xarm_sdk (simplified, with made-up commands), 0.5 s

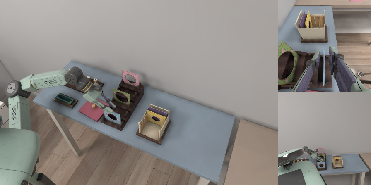R 486 -385 1042, -28 -68 -67, -92 39 0, 22. Base. Camera -169 -607 1996, 62 7 -78, 6 -100 -4
arm.set_servo_cartesian([486.1, -385.0, 1042.3, -179.6, -47.8, -113.2])
arm.set_gripper_position(156)
base.move(0.0, 0.0, 0.0)

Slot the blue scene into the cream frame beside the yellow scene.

arm.set_servo_cartesian([487.7, -381.5, 1006.1, -180.2, -47.6, -112.7])
arm.set_gripper_position(99)
base.move(0.2, 0.0, 0.0)
